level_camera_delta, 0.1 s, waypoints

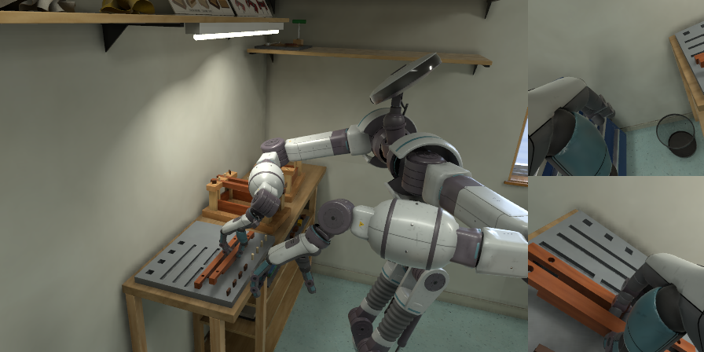R -96 839 1313, 0 100 0, -94 0 33, 16, tips 21 40 153, 30 76 154, 6 76 154. L 69 654 863, 0 100 0, 100 0 2, 119, tips 22 14 152, 30 -130 154, 6 -130 154. Base. Camera 920, 1 37 93, 100 -2 0

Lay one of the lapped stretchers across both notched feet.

R510459542500500500485t502523492i500486495m500492497 L500500500 B500500500
